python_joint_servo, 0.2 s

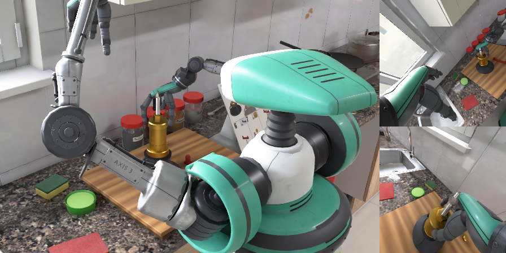R joints 92 50 -84 83 104 -58 6, 574 -158 254, -17 27 -95, 87 49 -1, 67, tips 16 5 124, 24 87 125, 6 87 125, -10 40 62, -21 39 56. L joints 125 38 -55 81 91 -115 30, 402 182 633, 0 -1 -100, -96 29 0, 96, tips 15 12 123, 21 -106 124, 4 -106 125, -13 -107 122, -28 -104 102. Torso joints 341. Base. Camera -456 780 972, 61 -64 -47, -71 -70 4
right.servo_j([1.598, 0.874, -1.462, 1.446, 1.816, -1.013, 0.100])
right.gripper.move(0.067)
right.move_thumb(0.016, 0.005, 0.124)
right.move_index(0.024, 0.087, 0.125)
right.move_middle(0.006, 0.087, 0.125)
right.move_ring(-0.010, 0.040, 0.062)
right.move_little(-0.021, 0.039, 0.056)
left.servo_j([2.190, 0.671, -0.962, 1.411, 1.583, -2.010, 0.529])
left.gripper.move(0.096)
left.move_thumb(0.015, 0.012, 0.123)
left.move_index(0.021, -0.106, 0.124)
left.move_middle(0.004, -0.106, 0.125)
left.move_ring(-0.013, -0.107, 0.122)
left.move_little(-0.028, -0.104, 0.102)
torso.move(0.341)
base.move(0.000, 0.000, 0.000)

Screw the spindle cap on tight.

right.servo_j([1.560, 0.808, -1.401, 1.310, 1.944, -1.122, -0.187])
right.gripper.move(0.057)
right.move_thumb(0.015, 0.010, 0.124)
right.move_index(0.024, 0.081, 0.125)
right.move_middle(0.006, 0.083, 0.125)
right.move_ring(-0.010, 0.040, 0.066)
right.move_little(-0.021, 0.039, 0.060)
left.servo_j([2.190, 0.670, -0.962, 1.411, 1.583, -2.011, 0.530])
